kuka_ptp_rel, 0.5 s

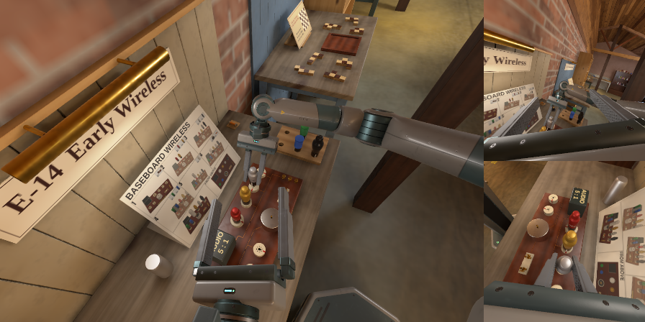R joints 58 29 -52 71 -93 92 -76, 675 -153 111, -17 49 -86, 94 33 0, 36. L joints 47 49 -47 142 39 -36 -121, 533 35 416, 54 -84 -7, -76 -52 40, 128. Torso joints 829. Base. Camera 405 170 800, 41 -43 -81, -78 -62 -7

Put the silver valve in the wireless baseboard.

R: PTP_REL {A1 -0.54, A2 -0.23, A3 -0.27, A4 -0.83, A5 -0.34, A6 -0.71, A7 -0.91}
R: GRIP(26.4)
